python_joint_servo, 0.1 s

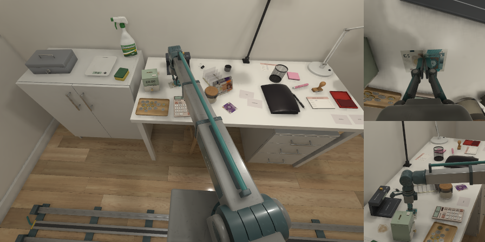R joints -18 87 205 205 0 -87 -5, 878 262 15, 0 0 -100, 38 -92 0, 3. Torso joints 537. Camera 26 174 776, 57 3 -82, 5 -100 0
arm.servo_j([-0.307, 1.519, 0.205, 0.205, -0.001, -1.519, -0.085])
arm.gripper.move(0.003)
torso.move(0.537)

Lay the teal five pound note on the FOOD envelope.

arm.servo_j([-0.307, 1.517, 0.205, 0.205, -0.001, -1.516, -0.085])
arm.gripper.move(0.000)
